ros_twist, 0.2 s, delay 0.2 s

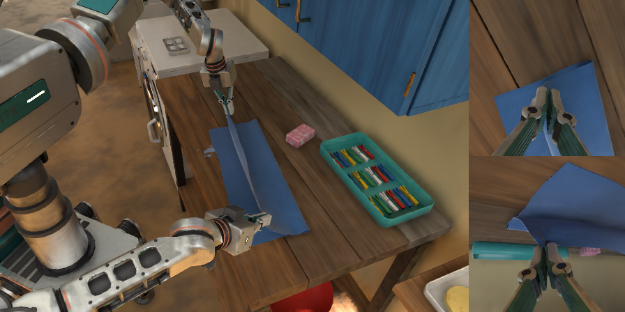R 692 134 83, 28 79 -54, -96 24 -15, 1. L 420 526 82, 15 18 -97, 98 14 17, 1. Camera 842 -386 792, -30 67 -68, 92 40 0

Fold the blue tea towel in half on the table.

right_twist: {linear: {x: -0.064, y: -0.048, z: -0.081}, angular: {x: 0.05, y: 0.01, z: 0.04}}
right_gripper: {position: 0.000}
left_twist: {linear: {x: -0.066, y: -0.048, z: -0.083}, angular: {x: -0.12, y: 0.18, z: 0.01}}
left_gripper: {position: 0.000}
